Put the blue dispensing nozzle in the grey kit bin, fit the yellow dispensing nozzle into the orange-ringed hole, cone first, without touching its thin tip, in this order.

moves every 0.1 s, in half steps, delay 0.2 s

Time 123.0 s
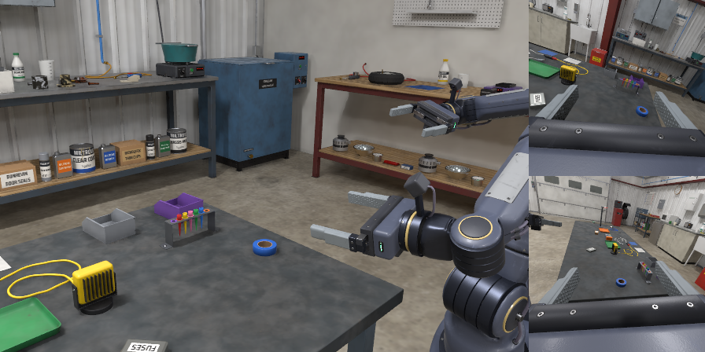C518 R594561554413507451451473583110e693535525 L530577437423507564561479576110e626535445

hold
B501499502
B502495506
R500500500 L500500500 B504490512
B506484519
B509479526
B511474532
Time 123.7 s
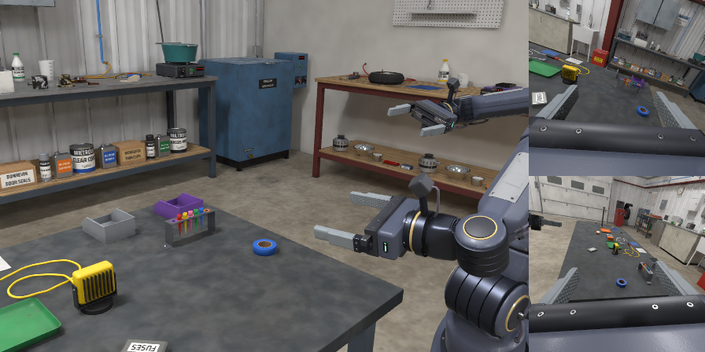C518 R592561556415507448448473581110e692535530 L532577436421507561559479578110e628535448

B513470537
B515465543
B518461548
B520456555
B522453559
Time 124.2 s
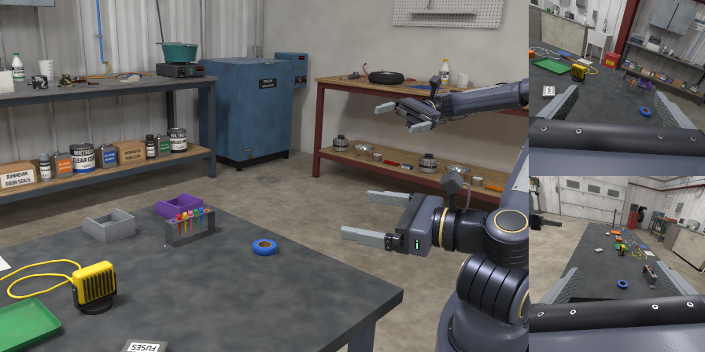C518 R585561564423507436437473573110e687535553 L543577437413507549547479586110e636535462

B523449564
B526445569
B527443571
B528441575
B530438579
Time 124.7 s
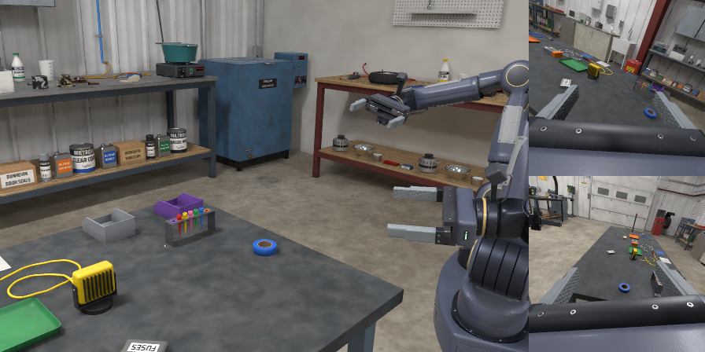C518 R572561574438507421423473558110e677535581 L558577442405507530528479594110e643535483

B531435582
B532434583
B533432586
B534431588
B534431587
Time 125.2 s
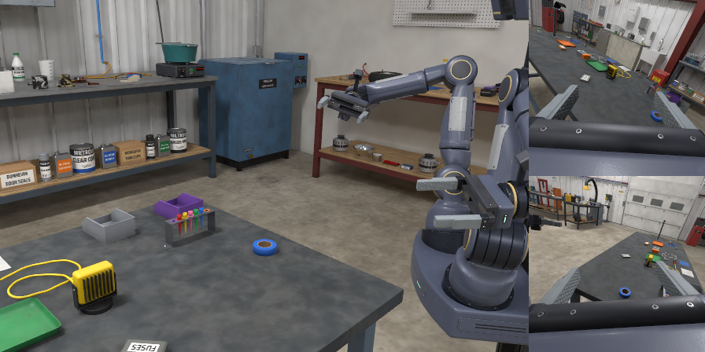C518 R552561583464507407409473533110e650535620 L576577452400507501500479598110e646535515

B534431587
B534430588
B533432586
B533432586
B533433585
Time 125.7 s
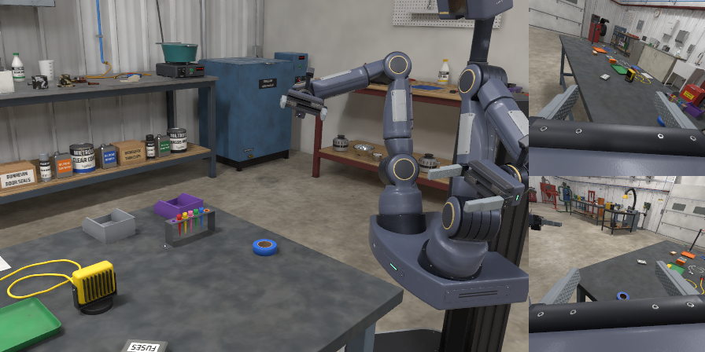C518 R525561586498507400404473500110e600535657 L593577472406507467466479592110e635535558

B531436581
B531437580
B529440576
B528441574
B526445569
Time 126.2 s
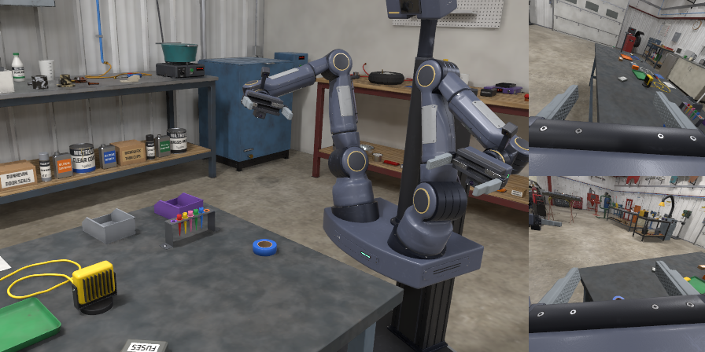C518 R504561582525507403407473474110e563535669 L601577490418507443443479579110e620535582

B524447566
B522451561
B520456554
B518460550
B517464546
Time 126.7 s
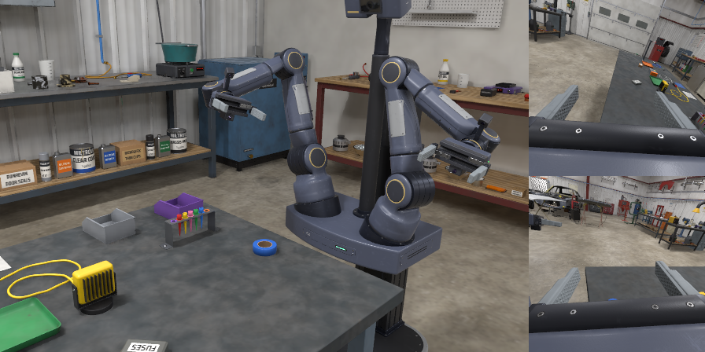C518 R486561573549507413417473451110e516535672 L603577509436507424424479562110e596535604

B514468540
B511474532
B509478527
R503498501 B507484520
B505488515
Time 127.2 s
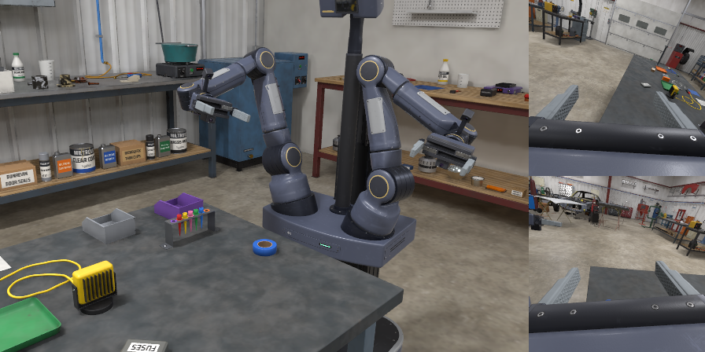C518 R478561566560507421424473440110e494535668 L602577518447507416416479551110e582535612

B503493508
hold
hold
hold
hold
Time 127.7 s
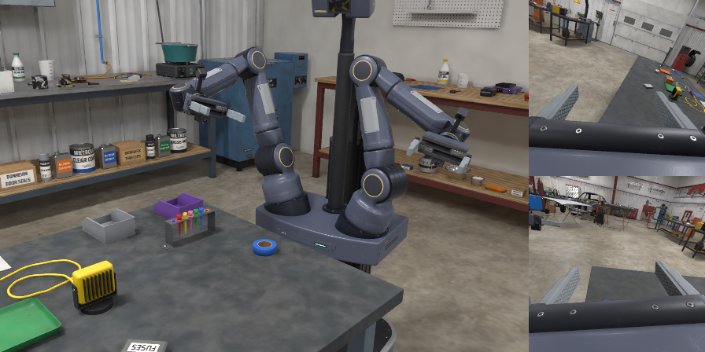C518 R477561565562507422426473438110e490535667 L602577520449507414415479549110e579535613

hold
R499502491502504499497
R495504480502508496489
R491508461506516494500
R486514448509524492490
R483518440512530488500
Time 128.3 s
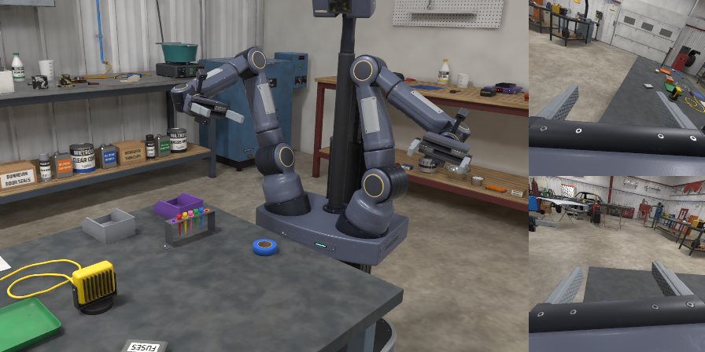C518 R476562562559507420423476441099e489535666 L602577520449507414415479549110e579535613

R482520438514532487492
R482524441515532486500
R482528446515532486493
R481530451515534486500
R482530457515534489493
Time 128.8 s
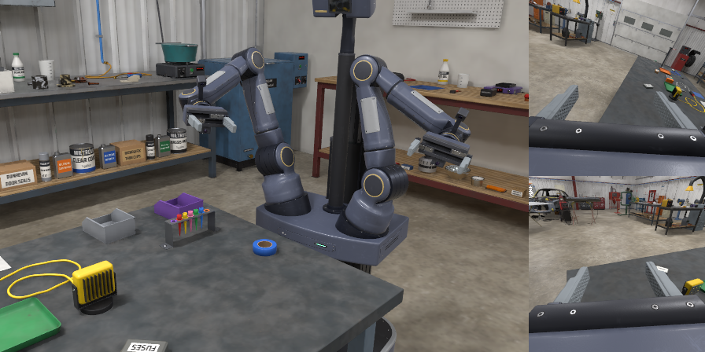C518 R471568545535513407407492464075e487535664 L602577520449507414415479549110e579535613

R482534464516534488500
R484538468516534488494
R483538475516534488500
R486540480517532490495
R486540488517532490500
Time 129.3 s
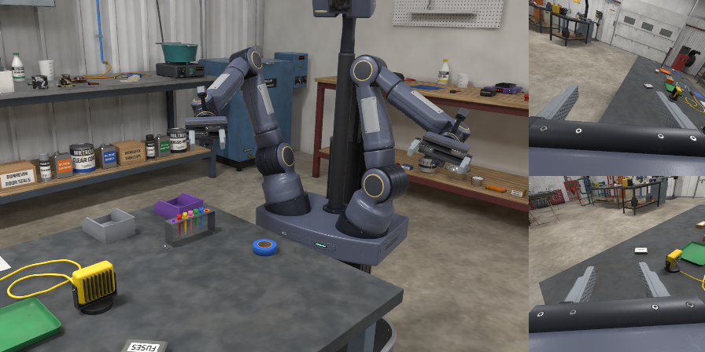C518 R466577535509524403400506493062e485535661 L602577520449507414415479549110e579535613

R486542492516532491494
R490546499517532493500
R491550505519532493493
R493548511518534494500
R493548516516534495496
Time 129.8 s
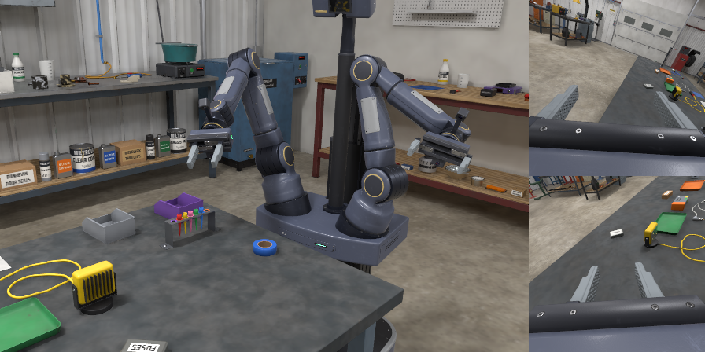C518 R463588533486538408403512520045e484535658 L602577520449507414415479549110e579535613

R493546520515534498500
R496550528517534497500
R494550534518534499500
R495550540517534502500
R498546540515530503500
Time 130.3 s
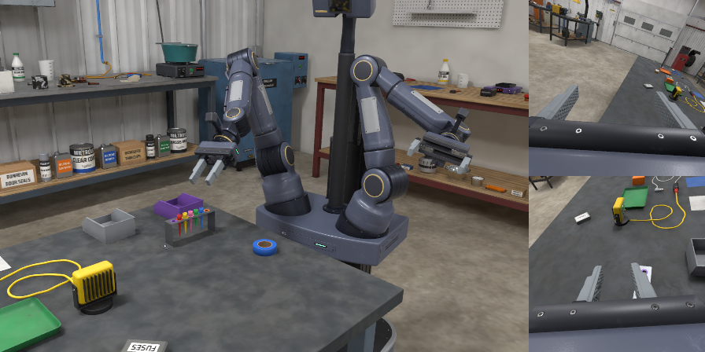C518 R461602539459553425415509553040e483535653 L602577520449507414415479549110e579535613

R500542539515528503500
R499528531511520503500e491504480
R500518521506514503500
R498508513
hold
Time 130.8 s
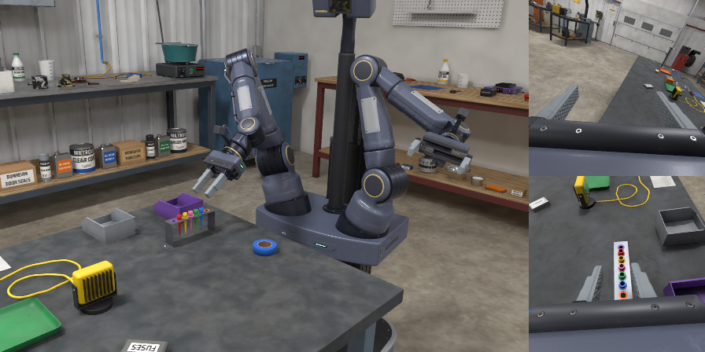C518 R460611547444559441428501569040e482535648 L602577520449507414415479549110e579535613

hold
R500508500500500500494
R497518499500500500485
R496526498
R494530497500500500483
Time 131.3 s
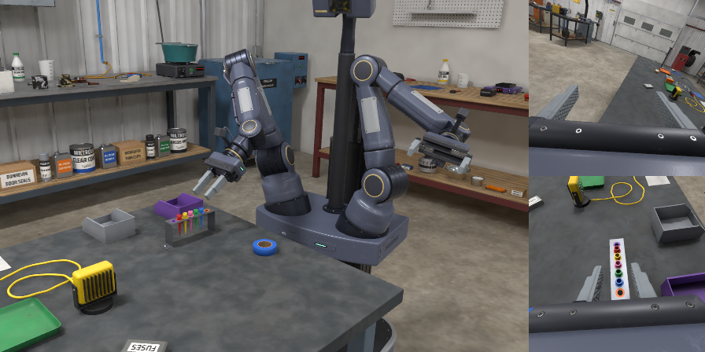C518 R460613548443559443429500571040e481536646 L602577520449507414415479549110e579535613

R496530498
R498526501500500500494
R501518502
R501514502
R500508500
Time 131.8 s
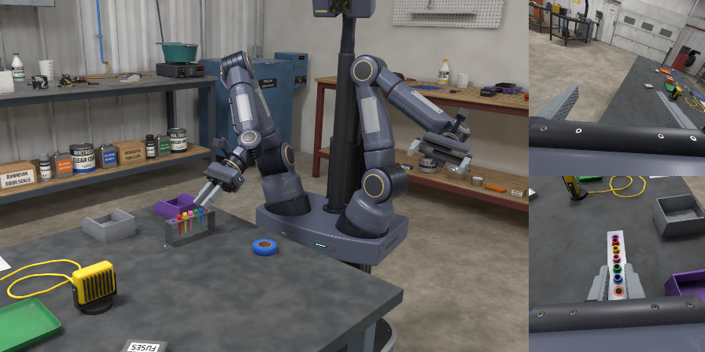C518 R459620547443559443429500571021e479537641 L602577520449507414415479549110e579535613

hold
hold
R501498502500500500486
hold
hold
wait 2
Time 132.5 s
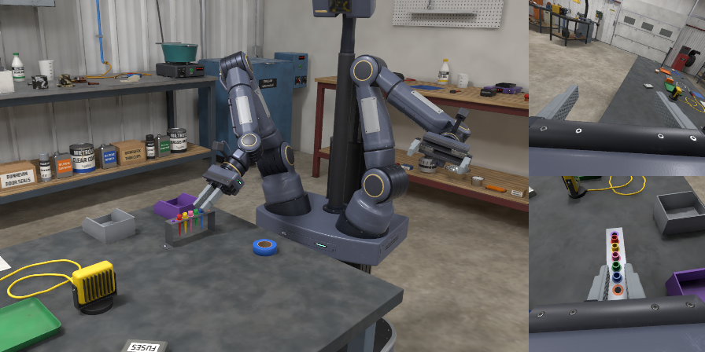C518 R459622547443559443429500571014e479537640 L602577520449507414415479549110e579535613

hold
R501500502
R501500502500500500496
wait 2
R501492502
R501480502
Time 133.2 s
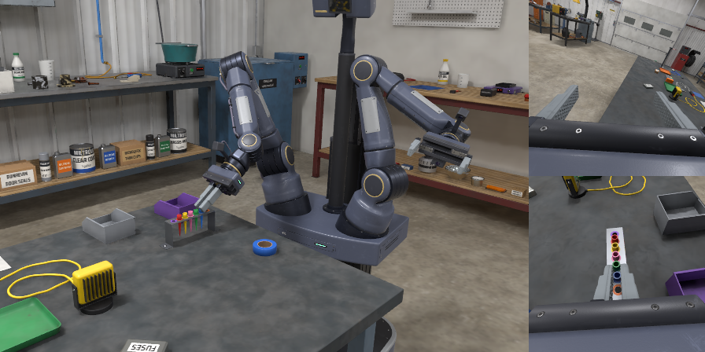C518 R459622547443559443429500571010e479537640 L602577520449507414415479549110e579535613

R501462502
R501448502
R501436502
R498430501
R480434498504500495500
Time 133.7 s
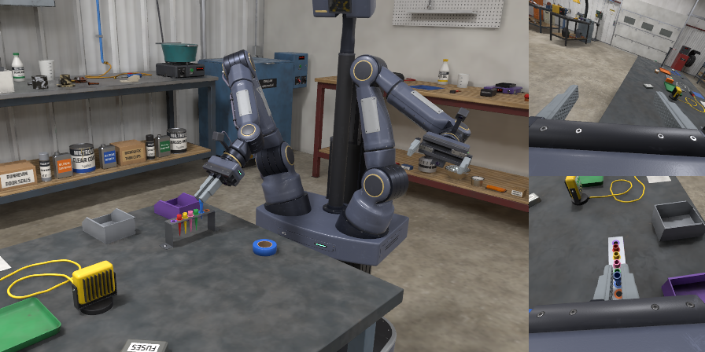C518 R459611548443559443429500571010e481536647 L602577520449507414415479549110e579535613

R457444497509500492500
R428466496514502487500
R410486493516504484500
R400500491517504481500
R398506492517502481500
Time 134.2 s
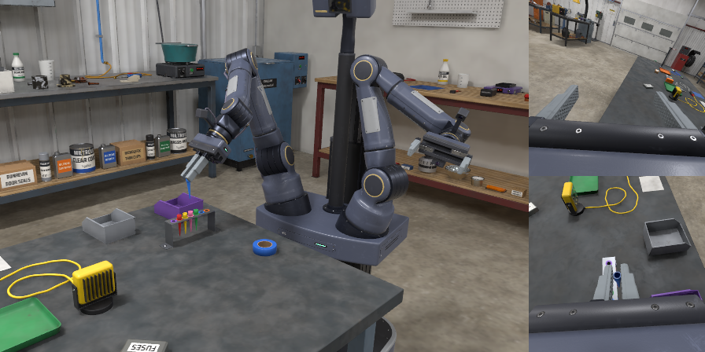C518 R448600547447567448430500571010e482535652 L602577520449507414415479549110e579535613

R398508492516502484500
R400510491514502485500
R401514493514502485500
R401516493514502485500
R403520492516502484500
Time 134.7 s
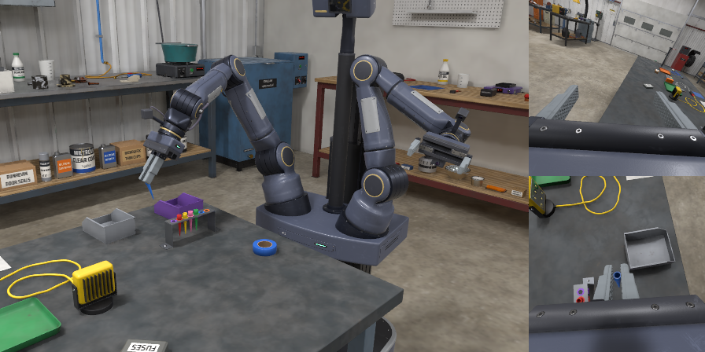C518 R419603544459583462432501573010e469542639 L602577520449507414415479549110e579535613

R405526493516502484500
R414530492516502484500
R427530494514504487500
R448524498508502490500
R468514500506502494500
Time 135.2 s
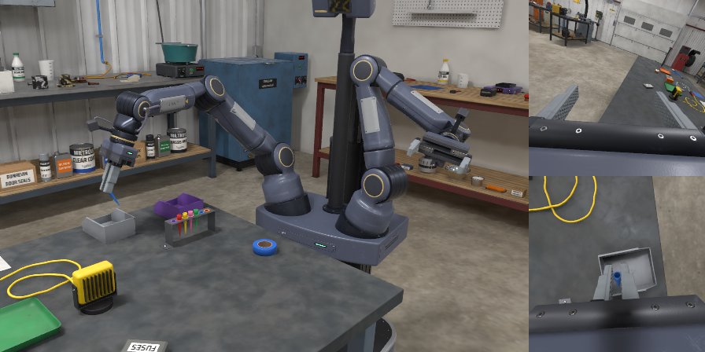C518 R395610541472593475433500575010e455559621 L602577520449507414415479549110e579535613

R487504501
hold
hold
hold
hold
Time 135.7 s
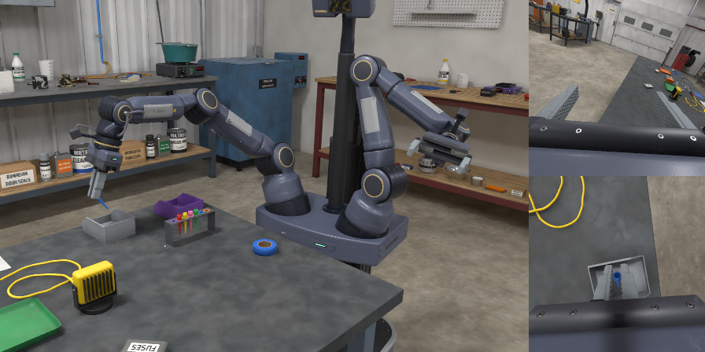C518 R391613541474594478434500575010e452564617 L602577520449507414415479549110e579535613

hold
R503496501
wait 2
R501498502
hold
R501502502
R501512502
R502526503
R502544503
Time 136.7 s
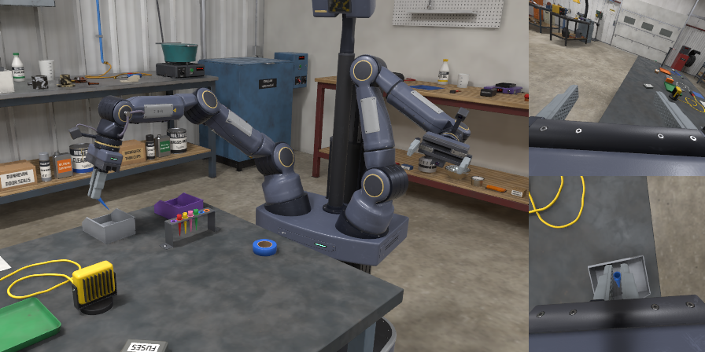C518 R391613541474594478434500575010e452564617 L602577520449507414415479549110e579535613

R499550503
R501544502
R501534502
R503522501
R503514501500500500511
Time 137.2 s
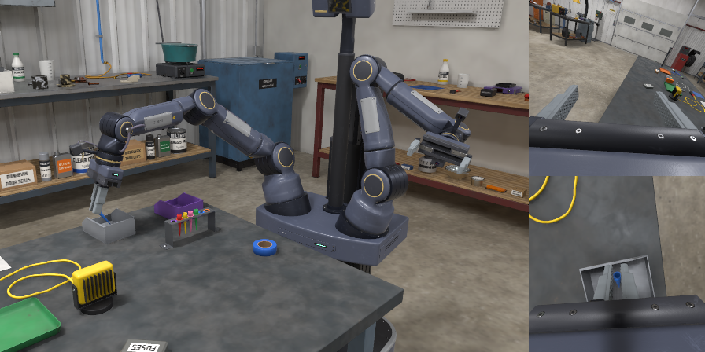C518 R391625541474594478434500575010e450565619 L602577520449507414415479549110e579535613

hold
R501500502
hold
hold
hold
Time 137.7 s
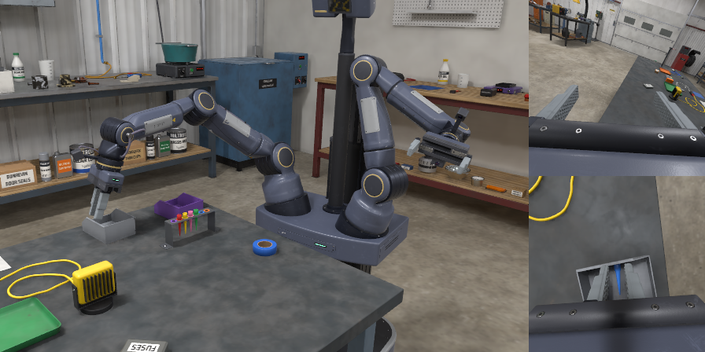C518 R391627542474594478434500575021e450565619 L602577520449507414415479549110e579535613

hold
hold
hold
R503486501
R503472501
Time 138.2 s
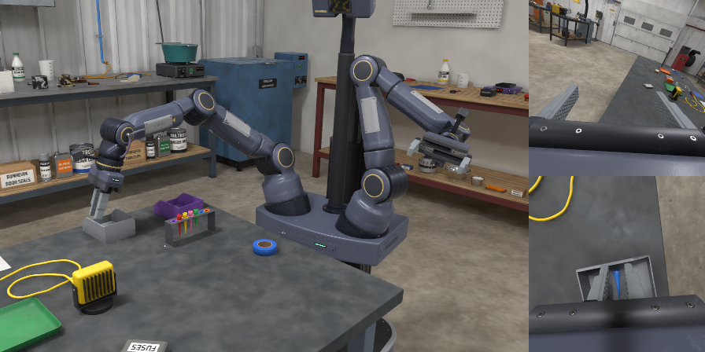C518 R391627542474594478434500575021e450565619 L602577520449507414415479549110e579535613

R504446500497500502500
R512428500496498505504
R534418499490498511500
R559428498484498516506
R581442496482498520500
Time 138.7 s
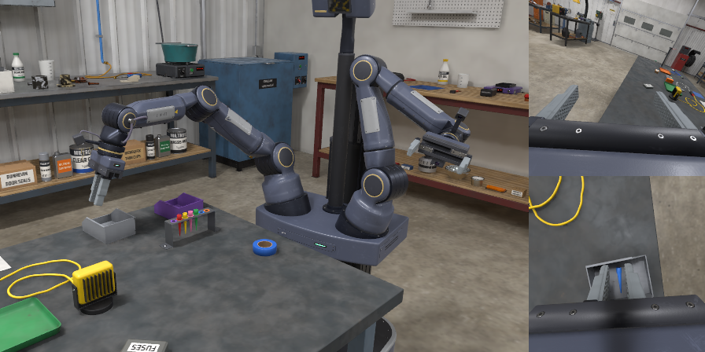C518 R394613541471592474434500575021e454560622 L602577520449507414415479549110e579535613

R595458496482496520506
R601476494482496520500
R602486496482496520503
R602496496483498519500
R603504498483498519503
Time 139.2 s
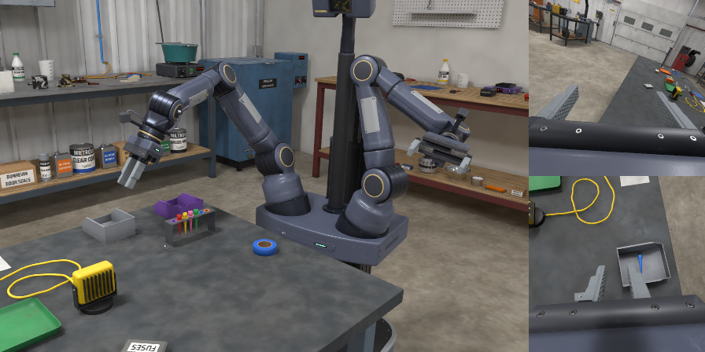C518 R417603540456580458431500573033e468543638 L602577520449507414415479549110e579535613

R600512497482496517500
R600520497481496518500
R589526497482498517500
R573528499486498515500
R553526499
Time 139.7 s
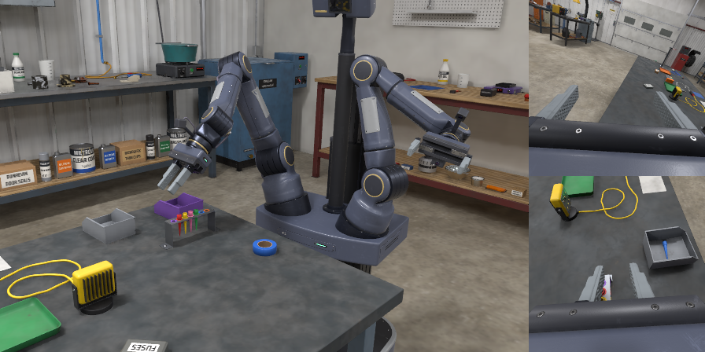C518 R443607539445563445429500571036e479537642 L602577520449507414415479549110e579535613

R532518500495500503500
R513508499
hold
hold
hold
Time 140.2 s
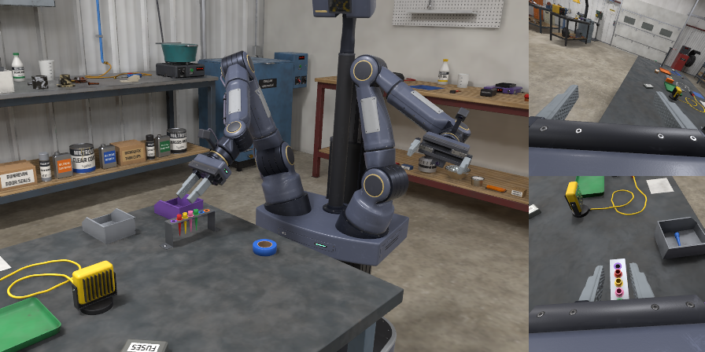C518 R451611539443559442429500570036e480537640 L602577520449507414415479549110e579535613

hold
hold
R501500502
hold
R499500503
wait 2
R500508500501500502496
R498516497501500502489
R497526495
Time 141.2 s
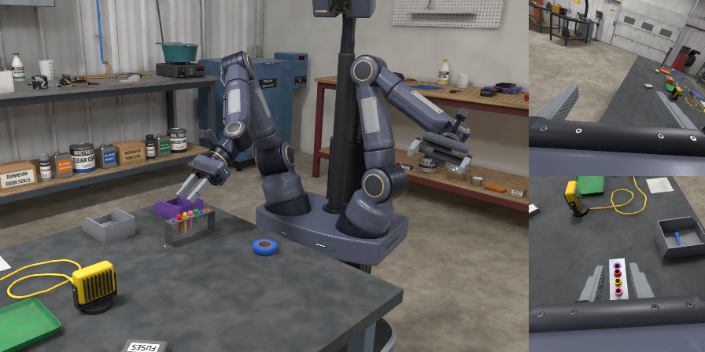C518 R450612539443559442429500570036e480537639 L602577520449507414415479549110e579535613

R495530496500500500487
R498530497
R500522500
R501518502
R501516502
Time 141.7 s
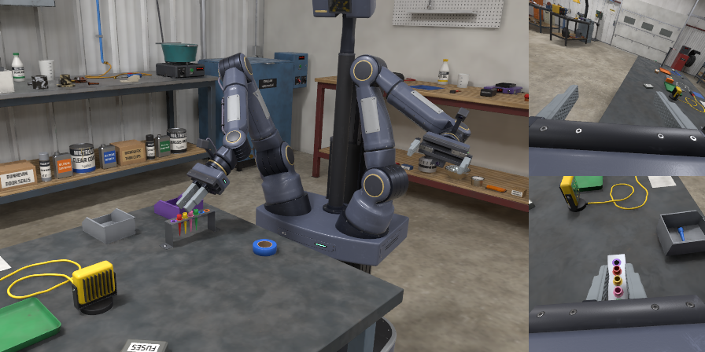C518 R449619538443559443429500570023e478539634 L602577520449507414415479549110e579535613

hold
R499502503500500500497
hold
hold
R502500499500500500486
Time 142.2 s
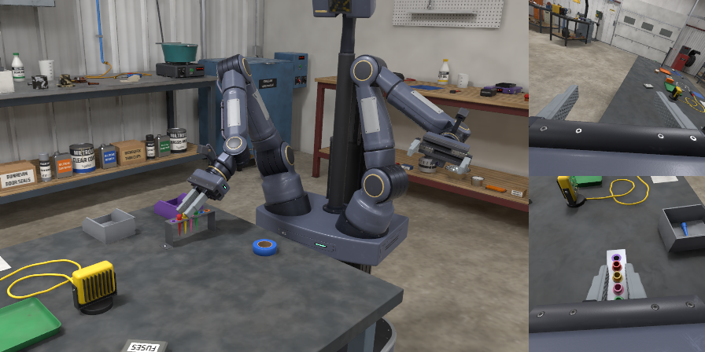C518 R449622538443559443429500570023e477539633 L602577520449507414415479549110e579535613

hold
R501500502
hold
R501498502500500500496
hold
hold
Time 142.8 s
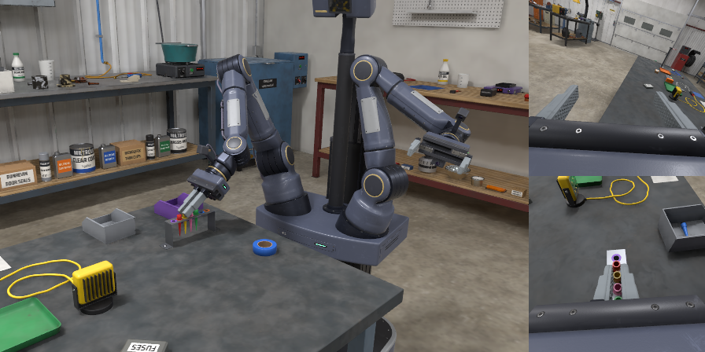C518 R449622538443559443429499570010e477539633 L602577520449507414415479549110e579535613

R501490502
R501480502
R501464502
R501448502
R501434502
R504430502
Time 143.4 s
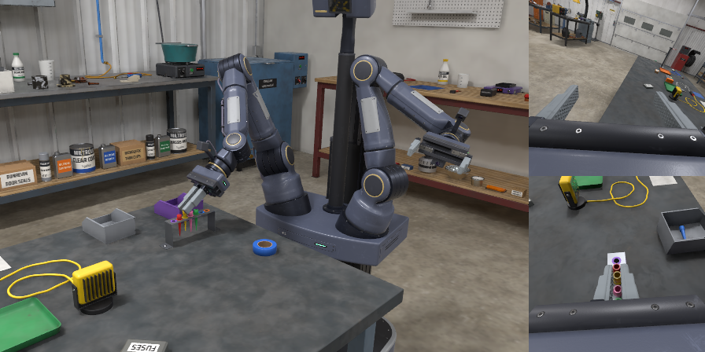C518 R449618538443559443429499570010e478538635 L602577520449507414415479549110e579535613

R511438510
R518450519
R534472534
R547490544
R554502552
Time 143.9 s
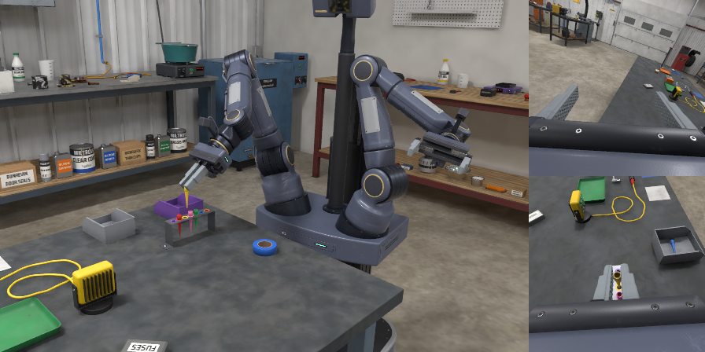C518 R451602540443559443429500570010e482536645 L602577520449507414415479549110e579535613

R547508549
R531516533
R515520517
R506514506
hold
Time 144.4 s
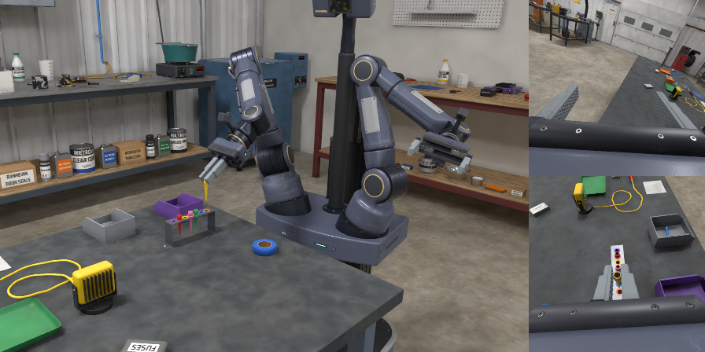C518 R463603551443558443429499570010e485534654 L602577520449507414415479549110e579535613

hold
hold
R497506495498500501500
R493516492497500502500
R494522494
R497522499
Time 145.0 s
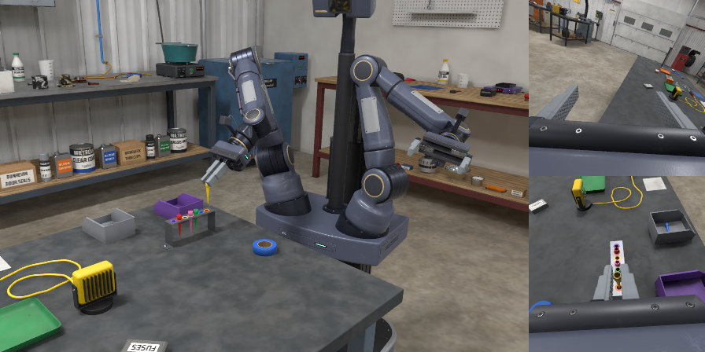C518 R463605551443558443429500570010e485534653 L602577520449507414415479549110e579535613

R500530500
R500540500
R501544502
R501540502
R501532502
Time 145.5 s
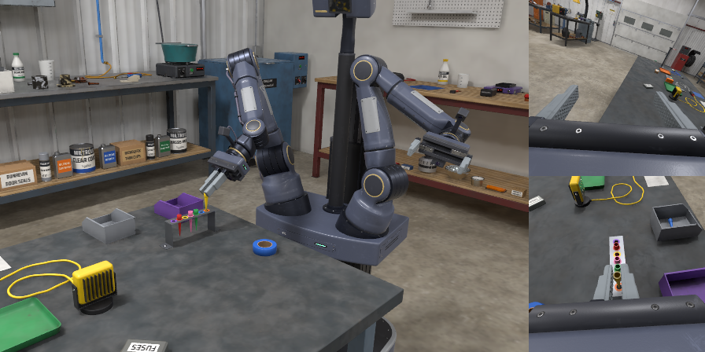C518 R462614550442557442429500570010e483535646 L602577520449507414415479549110e579535613

R501524502
R501518502
R500512500
hold
hold
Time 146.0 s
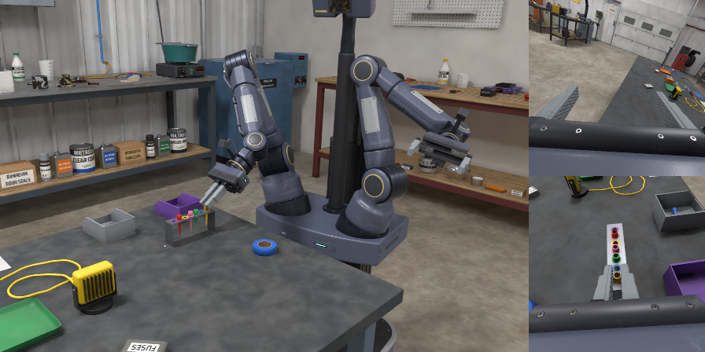C518 R462621551442558442429500570010e482536641 L602577520449507414415479549110e579535613

hold
R500500500
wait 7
R500500500500500500515
hold
hold
hold
R501498502
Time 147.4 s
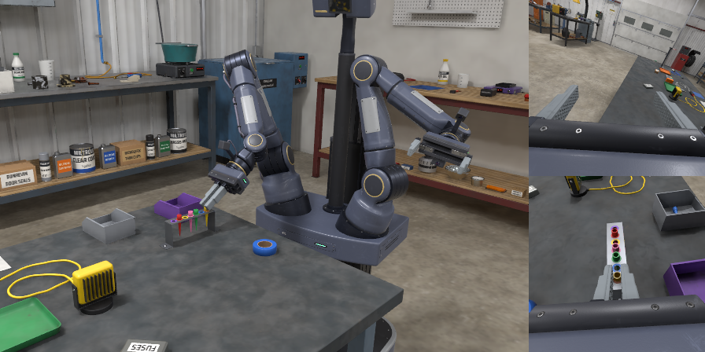C518 R462621550442558442429500570011e482536641 L602577520449507414415479549110e579535613

hold
R501496502
R501488502
R504476502500500500508
R506458506
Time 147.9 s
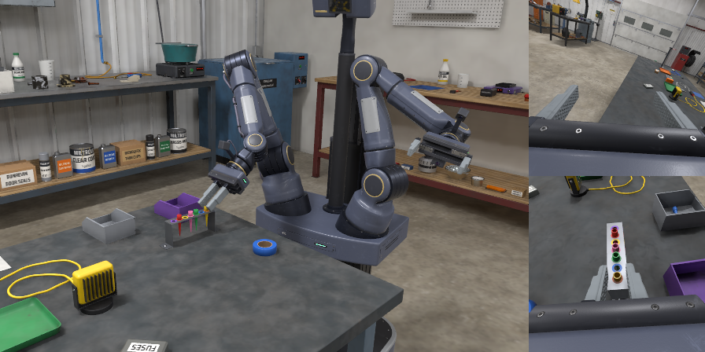C518 R462621551442558442429500571025e482536642 L602577520449507414415479549110e579535613

R511440510500500500534
R518428519
R524424525500500500535
R528422528
R527432526500500500516
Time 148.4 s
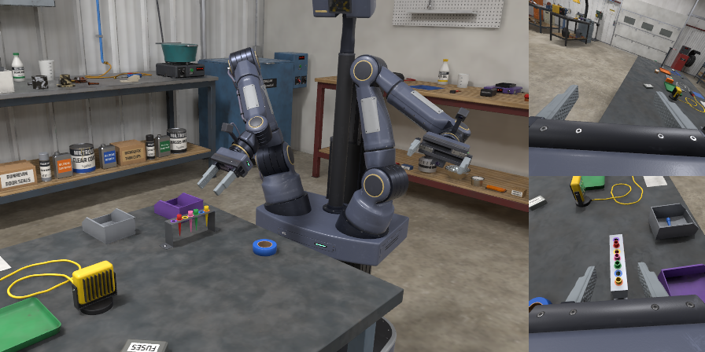C518 R466606554442558442429500570074e486534655 L602577520449507414415479549110e579535613

R521452520
R513470514
hold
hold
R500500500
